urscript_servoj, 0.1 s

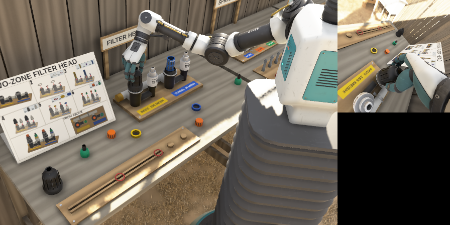R joints 41 22 65 53 -95 -69, 561 -318 174, 1 0 -100, 40 92 0, 57, tips 15 11 125, 24 83 125, 6 83 126, -10 40 66, -22 39 60. Torso joints 460. Base. Camera 347 858 987, 4 -76 -65, -99 -11 6
servoj([0.7211, 0.3853, 1.1338, 0.9250, -1.6640, -1.2034])
rq_move(104)
set_thumb([0.015, 0.011, 0.125])
set_index([0.024, 0.083, 0.125])
set_middle([0.006, 0.083, 0.126])
set_ring([-0.010, 0.040, 0.066])
set_little([-0.022, 0.039, 0.060])
set_torso([0.460])
set_base([0.000, 0.000, 0.0000])

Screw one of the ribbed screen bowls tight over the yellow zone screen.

servoj([0.8574, 0.3589, 0.9043, 0.8993, -1.7679, -1.4919])
rq_move(105)
set_middle([0.006, 0.083, 0.125])
set_little([-0.021, 0.039, 0.060])
set_base([0.000, 0.000, -0.0002])
